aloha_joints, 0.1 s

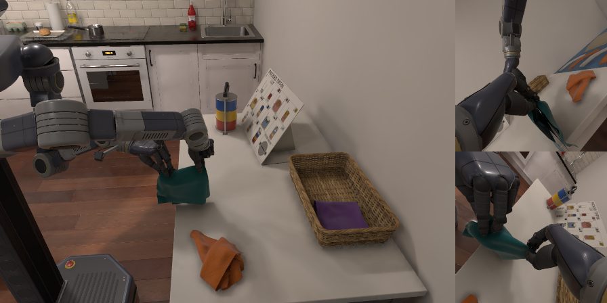R joints 17 106 -124 54 -24 56 101, 610 -60 1000, 13 -6 -99, 0 100 -6, 0, tips 17 42 122, 23 57 125, 6 56 124, -10 43 56, -22 42 51. L joints 87 -20 -113 110 -9 -39 -11, 503 -64 997, 60 -28 -75, -68 32 -66, 0, tips 16 -39 125, 26 -48 125, 8 -50 127, -10 -43 56, -22 -42 51. Torso joints 590. Base. Camera 630 -875 1604, 7 83 -55, 100 -8 0
[1.513, -0.353, -1.965, 1.926, -0.157, -0.679, -0.188, 0.00, 0.016, -0.039, 0.125, 0.026, -0.048, 0.125, 0.008, -0.050, 0.127, -0.010, -0.043, 0.056, -0.022, -0.042, 0.051, 0.288, 1.857, -2.159, 0.937, -0.418, 0.984, 1.770, 0.00, 0.017, 0.042, 0.122, 0.023, 0.057, 0.125, 0.006, 0.056, 0.124, -0.010, 0.043, 0.056, -0.022, 0.042, 0.051, 0.590, 0.000, 0.000, 0.000]

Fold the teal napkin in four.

[1.552, -0.410, -1.993, 1.940, -0.167, -0.745, -0.231, 0.00, 0.018, -0.063, 0.115, 0.021, -0.038, 0.121, 0.005, -0.037, 0.119, -0.010, -0.043, 0.056, -0.021, -0.041, 0.051, 0.293, 1.879, -2.154, 0.944, -0.417, 0.997, 1.779, 0.00, 0.018, 0.055, 0.117, 0.022, 0.050, 0.122, 0.006, 0.050, 0.121, -0.011, 0.042, 0.056, -0.022, 0.042, 0.052, 0.590, 0.000, 0.000, 0.000]
